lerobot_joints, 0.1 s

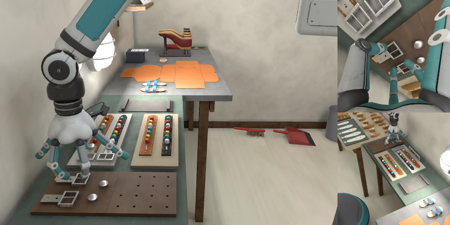R joints -36 79 60 0 41 -80, 590 379 43, 0 0 -100, -43 90 0, 52, tips 0 -35 146, 110 -35 132, 20 27 146, -20 27 146, -109 -36 132. Torso joints 867. Base. Camera 134 798 437, 41 -82 -40, -90 -44 -1
{"j1.pos": -35.6, "j2.pos": 78.6, "j3.pos": 60.4, "j4.pos": -0.2, "j5.pos": 40.7, "j6.pos": -79.5, "grip.pos": 33, "thumb_x.pos": 0.0, "thumb_y.pos": -35.1, "thumb_z.pos": 145.9, "index_x.pos": 109.5, "index_y.pos": -35.5, "index_z.pos": 132.3, "middle_x.pos": 20.1, "middle_y.pos": 27.4, "middle_z.pos": 146.0, "ring_x.pos": -19.8, "ring_y.pos": 27.3, "ring_z.pos": 145.9, "little_x.pos": -109.4, "little_y.pos": -35.6, "little_z.pos": 132.4, "t1.pos": 866.9, "forward.pos": 0.0, "left.pos": 0.0, "turn_left.pos": 0.0}

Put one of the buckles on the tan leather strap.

{"j1.pos": -35.7, "j2.pos": 80.4, "j3.pos": 59.1, "j4.pos": -0.2, "j5.pos": 40.1, "j6.pos": -79.2, "grip.pos": 35, "thumb_x.pos": 0.0, "thumb_y.pos": -36.6, "thumb_z.pos": 146.4, "index_x.pos": 112.5, "index_y.pos": -36.5, "index_z.pos": 129.3, "middle_x.pos": 21.4, "middle_y.pos": 29.2, "middle_z.pos": 146.5, "ring_x.pos": -21.0, "ring_y.pos": 29.1, "ring_z.pos": 146.4, "little_x.pos": -113.8, "little_y.pos": -37.3, "little_z.pos": 128.3, "t1.pos": 866.9, "forward.pos": -0.1, "left.pos": -0.2, "turn_left.pos": 0.0}
